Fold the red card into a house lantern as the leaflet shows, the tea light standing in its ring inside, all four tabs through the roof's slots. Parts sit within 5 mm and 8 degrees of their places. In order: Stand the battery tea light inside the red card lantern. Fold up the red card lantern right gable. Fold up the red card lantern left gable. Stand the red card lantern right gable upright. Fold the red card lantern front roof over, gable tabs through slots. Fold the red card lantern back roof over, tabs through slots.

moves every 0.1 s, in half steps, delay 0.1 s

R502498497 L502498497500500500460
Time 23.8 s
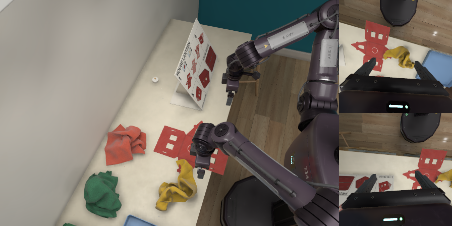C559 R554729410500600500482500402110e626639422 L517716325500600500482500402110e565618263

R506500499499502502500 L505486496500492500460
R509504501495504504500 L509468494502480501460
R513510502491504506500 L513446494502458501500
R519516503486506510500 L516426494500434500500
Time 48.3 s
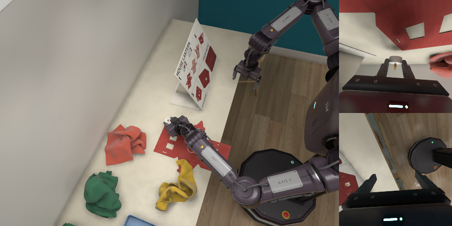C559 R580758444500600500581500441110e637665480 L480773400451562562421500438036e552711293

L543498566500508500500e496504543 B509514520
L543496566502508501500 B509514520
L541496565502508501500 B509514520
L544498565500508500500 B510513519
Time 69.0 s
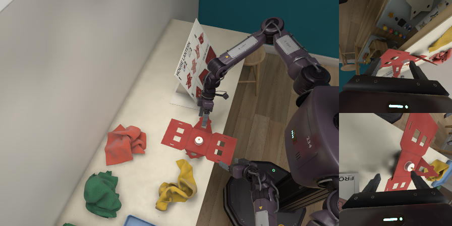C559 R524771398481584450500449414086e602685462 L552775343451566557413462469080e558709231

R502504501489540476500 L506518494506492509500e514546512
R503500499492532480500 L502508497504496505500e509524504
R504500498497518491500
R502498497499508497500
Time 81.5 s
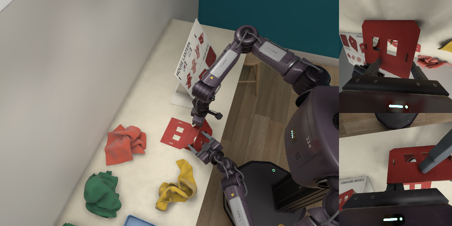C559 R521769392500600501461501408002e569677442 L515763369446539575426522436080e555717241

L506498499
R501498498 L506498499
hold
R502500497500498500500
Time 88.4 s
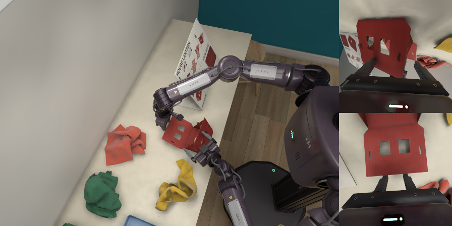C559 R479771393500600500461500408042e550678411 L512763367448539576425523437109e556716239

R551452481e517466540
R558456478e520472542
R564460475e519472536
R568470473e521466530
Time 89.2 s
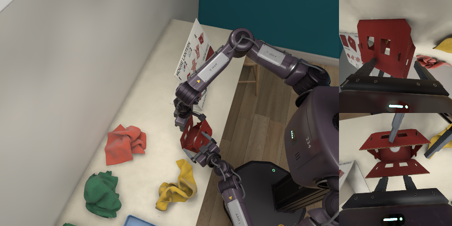C559 R505757382500600500461500408042e560667429 L512763366448539576426522437108e555716239

R539504485
R528506490
R523506491
R517504492
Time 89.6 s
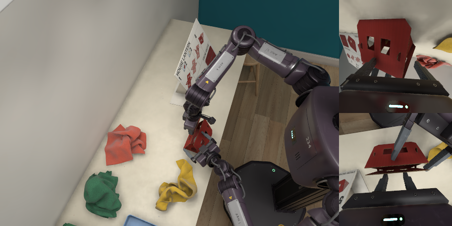C559 R512758379500600500461500408042e561668431 L512763366448539576426522437108e555716239

R514502493
R512502496
hold
R507502497
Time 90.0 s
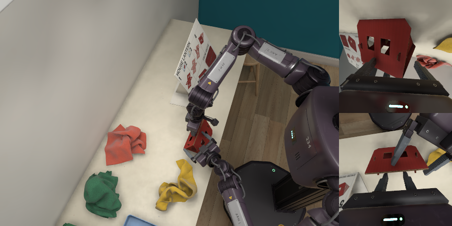C559 R514759378500600500461500408042e561668431 L512763366448539576425522437109e555716239

hold
hold
R506500499501500498540
R504498501501500498540 L501498496
R499494504500500500540 L504494491
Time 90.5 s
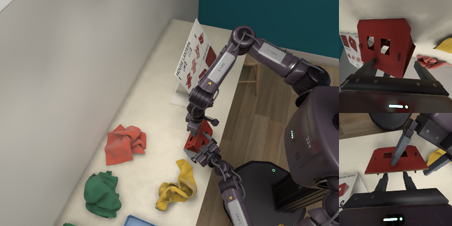C559 R515759378500600500461500408042e561668431 L512763366448539576425522438109e556716239

R495478511500500500540e503486499 L514488478
R491460521500500500540e508466498 L525480466
R496442531500500500540e520450506 L533470450
R503430540500500500526e531442511 L534462436
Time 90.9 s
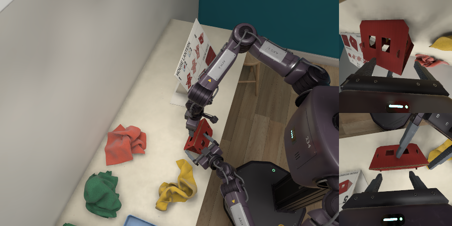C559 R513753382500600500461500408091e564661432 L516760361448539576426522437108e560712231

R512424551e541450522 L523452429
R521428559e546458528 L510446426
R523438556e545458522 L502448432
R520452546e537470517 L498456444
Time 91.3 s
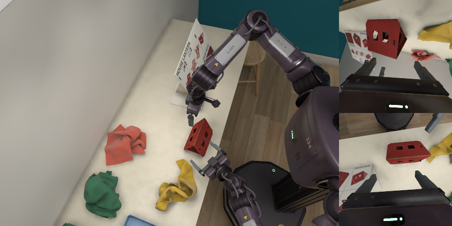C559 R516737393500600500461500408110e575651438 L519750344447539576426522437108e570702217

R511470527 L499472466
R507486512 L499486483
hold
hold
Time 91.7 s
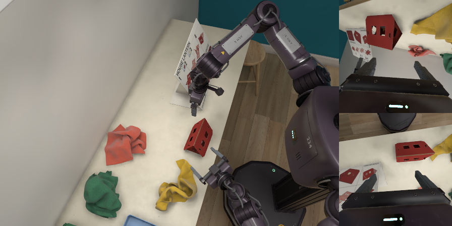C559 R518731398500600500461500408110e578649440 L519745338448539576426522437108e575698213

hold
hold
hold
hold
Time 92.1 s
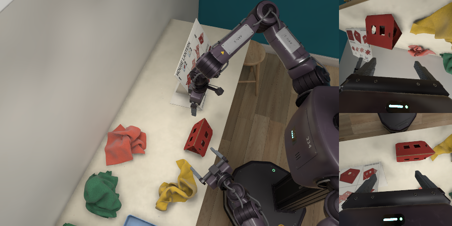C559 R518731398500600500461500408110e578649440 L519745338448539576426522437108e575698213

hold
hold
hold
hold
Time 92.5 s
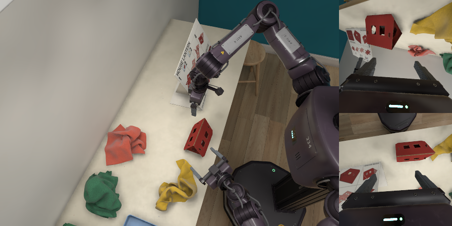C559 R518732398500600500461500408110e578649440 L519745338448539576426522437108e575698213

hold
hold
hold
hold
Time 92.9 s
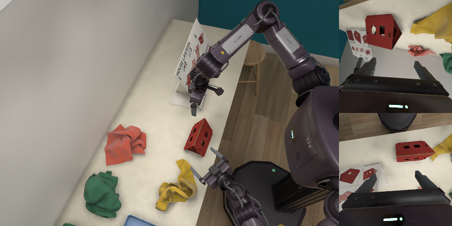C559 R518732398500600500461500408110e578649440 L519745338448539576426522437108e575698213

done
